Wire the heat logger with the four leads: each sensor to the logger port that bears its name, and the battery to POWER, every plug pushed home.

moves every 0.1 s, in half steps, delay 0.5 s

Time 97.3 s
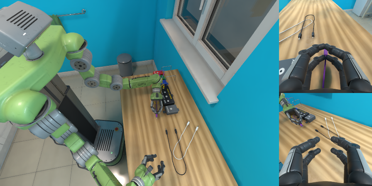C554 R515687275558555560572500431028t518478646i518522647m482522646r482478647e423679283 L525717364501554416400508504000t518502646i518493646m482493646r482509647e447682408

L514478520553520454500
L517482524557522458500
L521486526558522464500
L525490531562522469500
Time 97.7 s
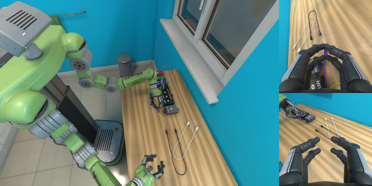C554 R515687275558555560572500431028t518478646i518522647m482522646r482478647e423679283 L526707367521568430411543515000t518502646i518493646m482493646r482508647e438684405

L527492533565524475500
L530496537568524481500
L534500540568524487500
L537510544565524493500
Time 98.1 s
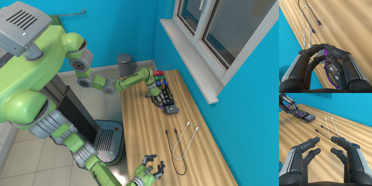C554 R515687275558555560572500431028t518478646i518522647m482522646r482478647e423679283 L530702372541580457437559550000t518502646i518493646m482493646r482508647e435686402

L539522545561520499500
L533530534540512500500
L522530520518504500500
L511520511
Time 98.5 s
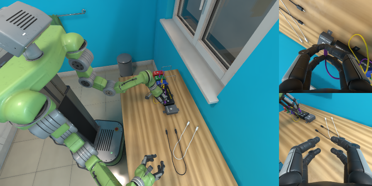C554 R515687275558555560572500431028t518478646i518522647m482522646r482478647e423679283 L537701380551585487458538583000t518502646i518493646m482493646r482508647e438686398

hold
hold
L498500502500500500500
hold
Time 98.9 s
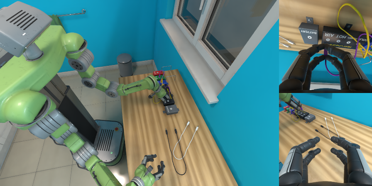C554 R515687275558555560572500431028t518478646i518522647m482522646r482478647e423679283 L544704389553584514472502596000t518502646i518493646m482493646r482508647e444686395

hold
L496508502498500502500
L496518504496500502500
L496522504496500502500
L498518504
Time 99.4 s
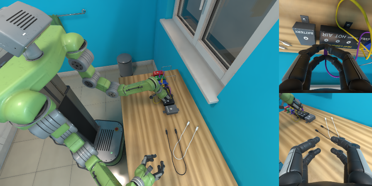C554 R515687275558555560572500431028t518478646i518522647m482522646r482478647e423679283 L546707390553583516472500596000t518502646i518493646m482493646r482508647e444687395

L498512502
L498508502
L498506500
L498504502
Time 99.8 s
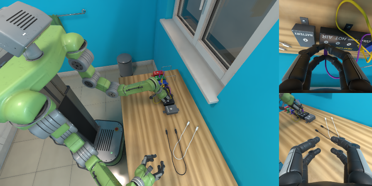C554 R515687275558555560572500431028t518478646i518522647m482522646r482478647e423679283 L546710390552584514472501596000t518502646i518493646m482493646r482508647e444687396

L498506502
L500508502
L500514500
L498520502
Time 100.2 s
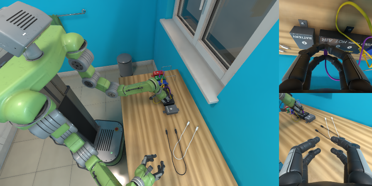C554 R515687275558555560572500431028t518478646i518522647m482522646r482478647e423679283 L546712391552584514472502596000t518502646i518493646m482493646r482508647e443688396

L498524502
L500526502
L498524502
L496516502
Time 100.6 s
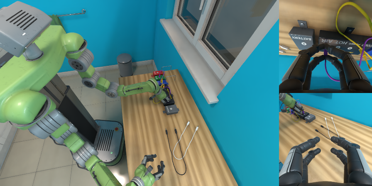C554 R515687275558555560572500431028t518478646i518522647m482522646r482478647e423679283 L546713391552584514472502596000t518502646i518493646m482493646r482508647e442689396

L498506502m500543466
L498496502
hold
L498496502
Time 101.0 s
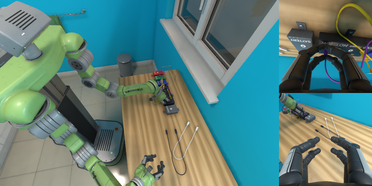C554 R515687275558555560572500431028t518478646i518522647m482522646r482478647e423679283 L546716391553584514472502596000t518502646i518493646m482493646r482508646e442689396

Le508506497
L498496500
hold
Li500543467m500542467r500457467
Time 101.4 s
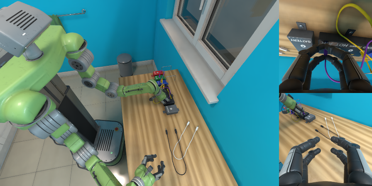C554 R515687275558555560572500431028t518478646i518522647m482522646r482478647e423679283 L546716391552584514472502596000t518502646i518493646m482493646r482508647e442689396

R498500500 Lt500480487i500533478m500532478r500467478
R498502500 L494494499t500493496i500515492m500515492r500483492
R498502500 L476480495t500510501i500495500m500495500r500504500
R498502500 L457460491498498498500t500517501i500487500m500486500r500513500
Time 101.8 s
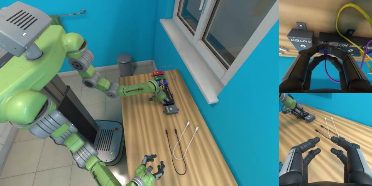C554 R515687275558555560572500431028t518478646i518522647m482522646r482478647e423679283 L546716391552584514472501596000t518502646i518493646m482493646r482508647e442690396

R496500500 L447440488485490494500t500516501i500485501m500482501r500517501
L449432486469482491500m500488501r500512501
L463438488453472489500t500504500r500505500
L477450491443464490500
L484456496434462493500
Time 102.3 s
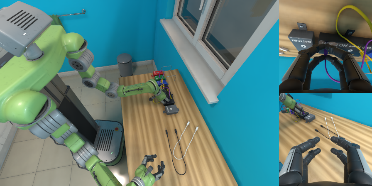C554 R515688275558555560572500431028t518478646i518522647m482522646r482478647e423679283 L544715390552584514472502596000t518506646i518493646m482494646r482507646e441690396

L486458500434464495500
L485460506434464501500
L485464510433464505500
L486468519434466511500
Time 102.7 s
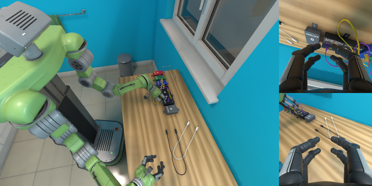C554 R515688275558555560572500431028t518478646i518522647m482522646r482478647e423680283 L535702387557582504462522590026t518521647i518479647m482478647r482522647e434689398

L487474527434468515500
L490482535435470521500
L494490540435470525500
L495494542438472529500
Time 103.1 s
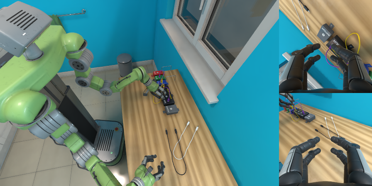C554 R515688275558555561572500431028t518478646i518522647m482522646r482478647e423680283 L532693386562577483443559557027t518522647i518478647m482478647r482522647e430688401

L497496544440474534500
L499498546442476538500
L499502548443476542500
L499506550447478543500
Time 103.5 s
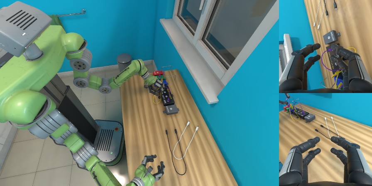C554 R515688275558555560572500431028t518478646i518522647m482522646r482478647e423680283 L530687390561570463428569510027t518522647i518478647m482478647r482522647e427686406

L499506550453482541500
L497506542466488533500
L497504530480494522500
L496502514491496511500
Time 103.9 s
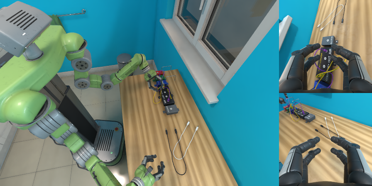C554 R515688275558555560572500431028t518478646i518522647m482522646r482478647e423680283 L529686398555562444417545468027t518522647i518478647m482478647r482522647e429682411

hold
L498498500
hold
hold
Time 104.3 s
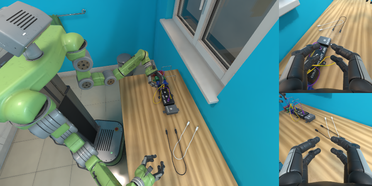C554 R515688275558555560572500431028t518478646i518522647m482522646r482478647e423680283 L529687408546555431415506448027t518522647i518478647m482478647r482522647e434677417

hold
L498500500
R498498500 L498500498
hold
